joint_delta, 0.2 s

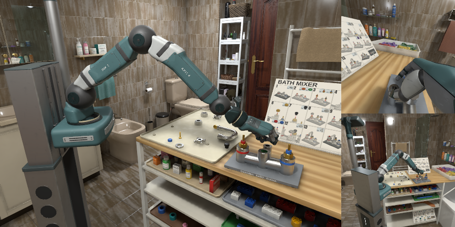R joints 16 47 89 -11 45, 769 -166 976, 50 30 -81, 63 -77 11, 17, tips 15 24 125, 15 69 125, 7 43 74. Torso joints 671. Base. Camera 358 -923 1359, 6 95 -31, 100 -8 -4

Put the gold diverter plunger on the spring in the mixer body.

R499497474566482499t500499500i500500499m500500500 B500500500
